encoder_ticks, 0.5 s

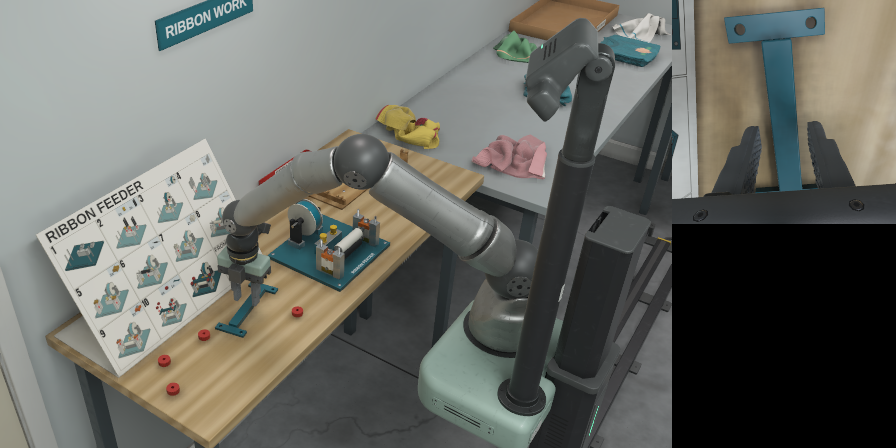R joints -34 48 -22 90 22 46 80, 585 188 37, 0 0 -100, -97 -23 0, 36. Torso joints 558. Base. Camera -327 1136 1174, 47 -67 -58, -81 -58 1
1664,2598,1802,3071,2303,2573,2957,36,558,0,0,2048

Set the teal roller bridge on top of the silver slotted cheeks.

1669,2620,1812,3074,2311,2547,2951,27,558,0,0,2048
